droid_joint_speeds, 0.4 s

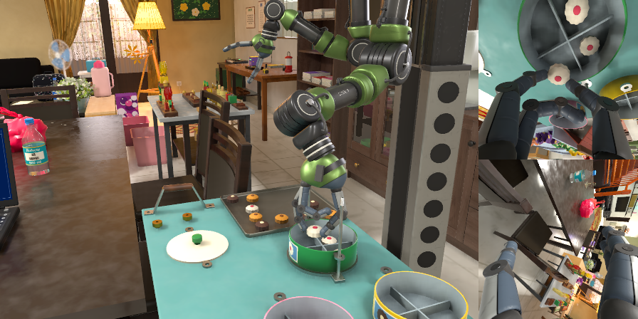R joints 12 -13 135 0 -109 0, 475 -304 1146, 79 -17 -59, 58 -12 80, 126, tips 0 -75 146, 12 74 147, -12 74 147. L joints 41 3 82 -38 -90 -60, 352 550 893, 16 18 -97, -90 44 -6, 4, tips 0 20 145, 12 -23 148, -12 22 98. Torso joints 816. Base. Camera 515 1289 1288, -2 -95 -31, -100 3 -3

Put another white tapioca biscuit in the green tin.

[0.00, 0.00, 0.00, 0.00, 0.00, 0.00, 0.00, 0.000, 0.000, 0.000, 0.000, 0.000, 0.000, 0.000, 0.000, 0.000, 0.01, 0.00, -0.01, 0.00, 0.01, 0.00, 1.00, 0.000, 0.000, 0.000, 0.000, 0.000, 0.000, 0.000, 0.000, 0.000, 0.000, 0.000, 0.000, 0.000]
